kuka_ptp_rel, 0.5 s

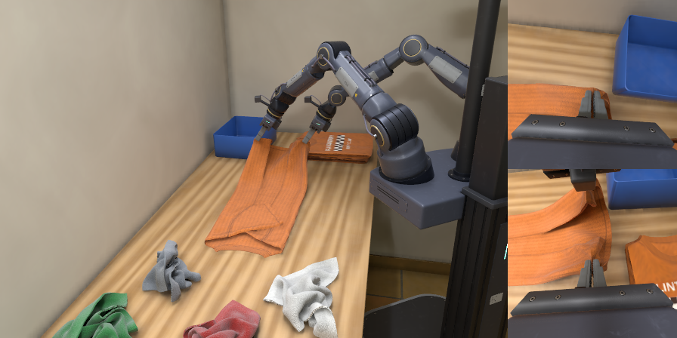R joints -35 73 6 65 -27 24 1, 555 252 142, 33 44 -84, 81 -59 1, 4. L joints -3 59 -30 65 -30 33 66, 672 413 143, 33 44 -84, 81 -59 1, 4. Torso joints 571. Base. Camera -1003 1009 809, 86 -29 -41, -34 -94 -5

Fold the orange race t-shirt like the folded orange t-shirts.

R: PTP_REL {A1 -11.06, A2 -5.82, A3 -7.20, A4 4.07, A5 -1.71, A6 2.35, A7 8.03}
R: GRIP(5.8)
L: PTP_REL {A1 1.56, A2 -11.68, A3 1.55, A4 9.09, A5 0.99, A6 -4.90, A7 -4.07}
L: GRIP(5.6)
